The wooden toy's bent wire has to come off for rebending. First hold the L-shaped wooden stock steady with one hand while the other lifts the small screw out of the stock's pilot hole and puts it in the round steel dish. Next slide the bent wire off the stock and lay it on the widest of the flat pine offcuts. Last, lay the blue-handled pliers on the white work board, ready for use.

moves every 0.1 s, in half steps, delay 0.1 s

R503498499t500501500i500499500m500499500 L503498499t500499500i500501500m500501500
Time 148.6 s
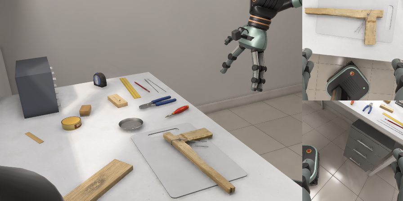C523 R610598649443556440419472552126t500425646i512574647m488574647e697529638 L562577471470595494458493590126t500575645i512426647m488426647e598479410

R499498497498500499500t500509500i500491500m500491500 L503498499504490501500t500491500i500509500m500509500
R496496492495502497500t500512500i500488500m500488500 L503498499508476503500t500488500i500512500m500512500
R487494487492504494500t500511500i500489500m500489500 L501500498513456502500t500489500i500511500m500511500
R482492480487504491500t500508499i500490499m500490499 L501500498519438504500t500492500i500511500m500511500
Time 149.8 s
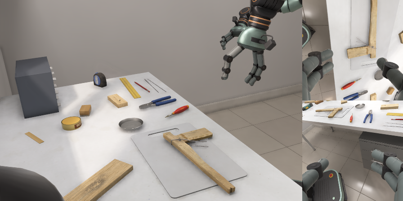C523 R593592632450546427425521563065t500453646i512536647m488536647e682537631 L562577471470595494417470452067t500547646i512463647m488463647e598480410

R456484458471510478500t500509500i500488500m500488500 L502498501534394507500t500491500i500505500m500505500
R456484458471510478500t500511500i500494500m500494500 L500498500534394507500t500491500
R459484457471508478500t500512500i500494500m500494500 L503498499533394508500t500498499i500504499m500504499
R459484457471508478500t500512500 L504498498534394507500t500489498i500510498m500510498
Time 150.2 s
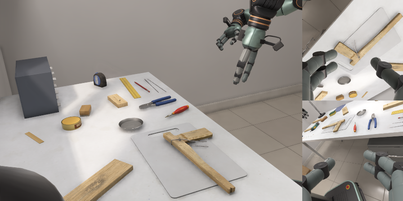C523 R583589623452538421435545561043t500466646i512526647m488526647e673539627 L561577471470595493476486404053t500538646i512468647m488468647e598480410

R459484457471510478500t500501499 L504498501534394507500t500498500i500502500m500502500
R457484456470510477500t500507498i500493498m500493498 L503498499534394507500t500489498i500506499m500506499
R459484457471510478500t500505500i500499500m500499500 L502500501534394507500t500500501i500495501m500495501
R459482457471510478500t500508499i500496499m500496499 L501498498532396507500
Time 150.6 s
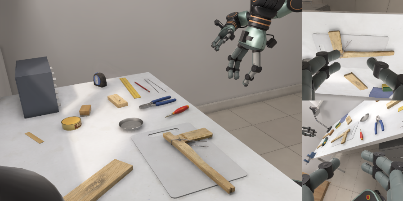C523 R574585614452529417448567553029t500474645i512520646m488520646e665541622 L562578471470595494549510413040t500530645i512473646m488473646e598480410

R459484457471510478500t500512497i500493498m500493498 L503498499530408506500
R459484457470510480500t500500501i500502500m500502500 L503496499523432506500i500498500m500498500
R459486457471510478500t500497501 L498498496512456503500t500501500
R458484459471508478500 L490500490504474501500
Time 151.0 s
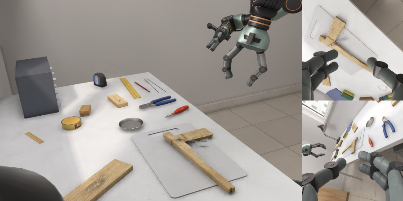C523 R565582605450519416464584540025t500478645i512520646m488520646e658542617 L561578471470595493585523452047t500533646i512468647m488468647e598480410

R459482457471508478500i500503501m500503501 L476500479500478500500e473480508
R460482456471510478500 L461502468498476499500e466472508
R459484457471510478500 L450502463499470497500e484490506
R459484457471510478500 L446502458501466498500e508514498
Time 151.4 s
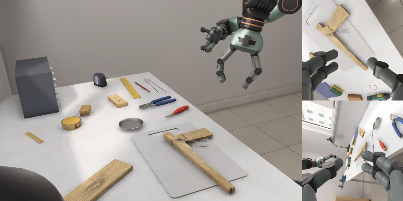C523 R556579596447509416481595523030t500476645i512523647m488523647e652542611 L553578465473595488592522468048t500533646i512468647m488468647e594477412

R462484460473508479500 L449500461501464498500e519526496
R467486463475508480500 L453498463504464498500e517532500
R473488469480508484500 L454496471507466497500e512530501
R476488474482506488500 L455494474508466496500e512528503
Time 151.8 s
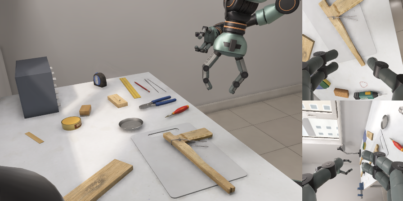C523 R548576588443502418496600506030t500476645i512523647m488523647e647541606 L543579457478596485598521493048t500533646i512468647m488468647e597482411

R484492481487504491500 L457492478511466495500e507528505
L461490483511468495500e505526506
L463490487513468495500
L464488490516468494500
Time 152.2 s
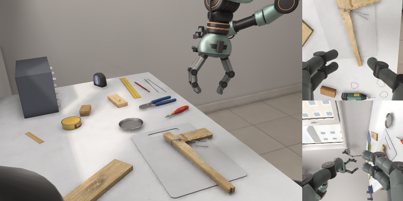C523 R545575586441500419500600500030t500476645i512523647m488523647e646541605 L534578453486598489597516519048t500533646i512468647m488468647e597488413

L465486495518470495500
L465484498518470495500
L473486501518474495500
L477486501515478496500
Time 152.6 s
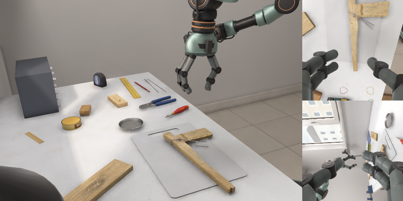C523 R545575586441500419500600500030t500476645i512523647m488523647e646541605 L526575453492600499591508541048t500533646i512468647m488468647e596492414

L484490501510486500500
L496494502504494501500
L502496501
hold
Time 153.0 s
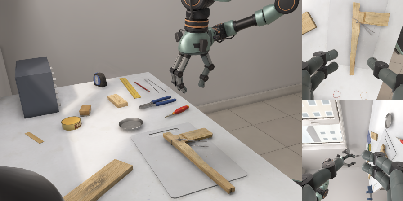C523 R545575586441500419500600500030t500476645i512523647m488523647e646541605 L524574453493600503588505547048t500533646i512468647m488468647e596493415

hold
hold
hold
R503496502 L506494499
hold
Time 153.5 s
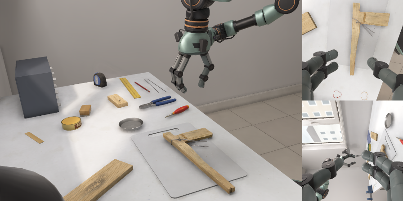C523 R545575586441500419500600500030t500476645i512523647m488523647e646541605 L524574453493600503588505547048t500533646i512468647m488468647e595492415

hold
R504498501
L504498501
hold
R503506499e500506500 L504504501e501514503
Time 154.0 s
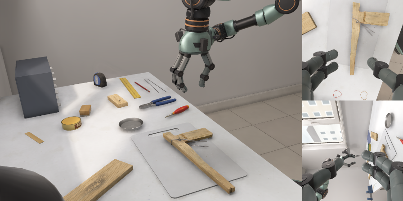C523 R546575586441500419500600500030t500476645i512523647m488523647e646541605 L524574453492600503588505547048t500533646i512468647m488468647e595492415

R503518499e500520500 L504516501e501526503
R502532501e500534500 L504530501e501540503
R502542501e497540501 L502542501e502554504
R502552501e493540503 L502552501e505568506
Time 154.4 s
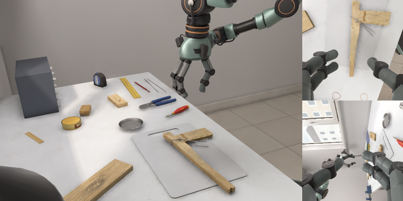C523 R546582586441500419500600500030t500476645i512523647m488523647e646547605 L524581453493600503588505547048t500533646i512468647m488468647e596499415

R503552502e493542503 L503550499e505566506
R503546502e496542502 L504544501e502554504
R502538501e500542500 L504538501e501546503
R502538501e498542499 L504538501e501546503
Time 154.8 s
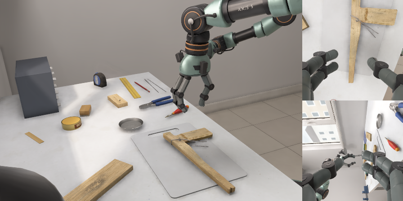C523 R546592586441500419500600500030t500476645i512523647m488523647e645556605 L524591453493600503588505547048t500533646i512468647m488468647e596510415

R503540499e500542500 L504540501e501548503
R502540501e500542500 L503540499e501548503
R502542501e500544500 L503540499e499546502
R502542501e500546500 L503540499e499546502
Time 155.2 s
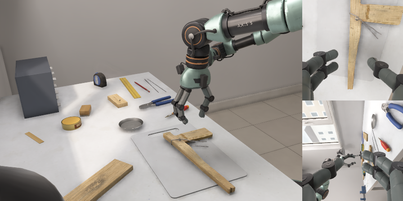C523 R546601586441500419500600500030t500476645i512523647m488523647e645565605 L524600453493600503588505547048t500533646i512468647m488468647e596519415

R503542502e500544500 L503540502e499548502
R504544501e500546500 L503544502e501552503
R503542499e501546498 L504540501e499546502
R503532499e504546498 L503530499e495532497
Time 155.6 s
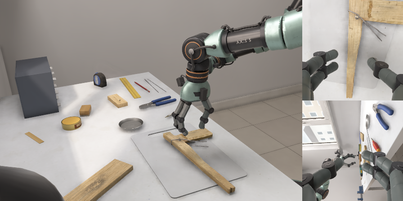C523 R546610586441500419500600500030t500476645i512523647m488523647e645574605 L524609453493600503588505547048t500533646i512468647m488468647e596528415

R502522501e505538496 L503520499e493518495
hold
hold
hold
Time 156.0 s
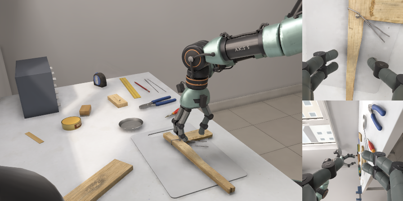C523 R546613586441500419500600500030t500476645i512523647m488523647e646579605 L524612453493600503588505546048t500533646i512468647m488468647e595529415

hold
hold
L502506501t500499500
L502514501t500493498i500504499m500504499
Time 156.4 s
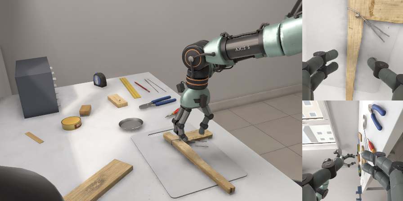C523 R546613586441500419500600500030t500476645i512523647m488523647e646579605 L524612453493600503588505547048t500533646i512468647m488468647e596531415

L501526503t500496500i500503500m500503500
L501536503t500493498i500506499m500506499
L499546504t500501501i500501501m500501501
L499548504
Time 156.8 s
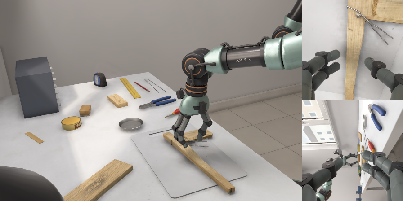C523 R546613586441500419500600500030t500476645i512523647m488523647e646579605 L524620454493600504588505547037t500527645i512473646m488473646e599543419

L502544504
L502536504t500501500
L502528501
L502520501
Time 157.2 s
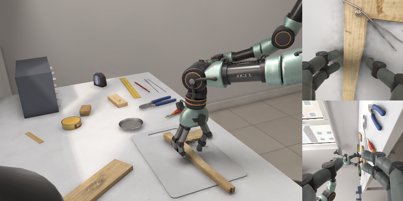C523 R546613586441500419500600500030t500476645i512523647m488523647e646579605 L523629454493600503588505547041t500530646i512471647m488471647e600552425

hold
L503502499
hold
hold
Lt500496501i500506500m500506500
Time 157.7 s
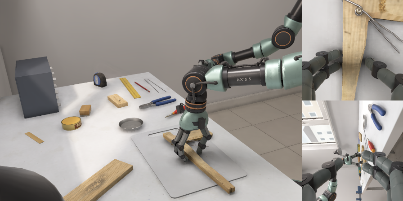C523 R546613586441500419500600500030t500476645i512523647m488523647e646579605 L523630454493600503588505547041t500529645i512471647m488471647e601553426

hold
Lt500495500i500506499m500506499
Lt500494500i500506500m500506500
Lt500494500i500506500m500506500
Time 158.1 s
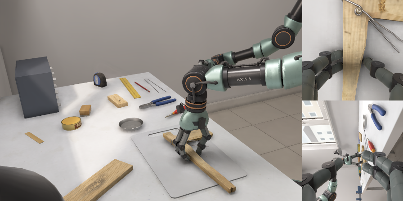C523 R546613586441500419500600500030t500476645i512523647m488523647e646579605 L524630454493600504588505547031t500526646i512478647m488478647e601553426

Lt500494500m500505500
Lt500495499i500504499m500503499
Lt500485494i500510496m500510496
Lt500476490i500518493m500517493
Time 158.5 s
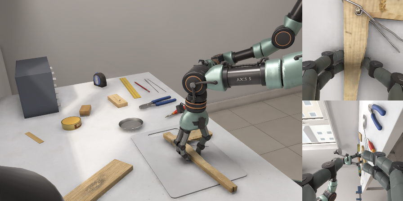C523 R546613586441500419500600500030t500476645i512523647m488523647e646579605 L524630454493600504588505547027t500524646i512480647m488480647e601553426

Lt500474488i500520492m500519492
Li500520492m500520492
Lt500475489
hold
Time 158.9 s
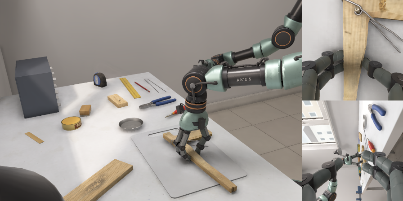C523 R546613586441500419500600500030t500476645i512523647m488523647e646579605 L524630454493600503588505547025t500522645i512480647m488481646e601553426

hold
L502496501
L502494501
L501488503
L501480506
L502472508
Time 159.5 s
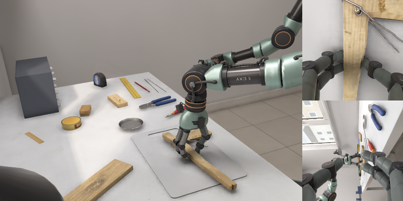C523 R545613586441500419500600500030t500476645i512523647m488523647e646579605 L523628455493600503588505547025t500522645i512480647m488481646e600552425

L501466513500502500500
L500464522
L496462531501504498500
L492464543501506498500
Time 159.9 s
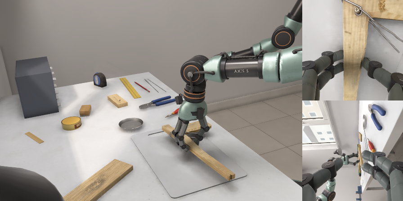C523 R546613586441500419500600500030t500476645i512523647m488523647e646579605 L523622459493600503589505545025t500522645i512480647m488481646e599551425

L492464555500508500500
L489468565498510499500
L489476573498512499500
L486484585501514498500
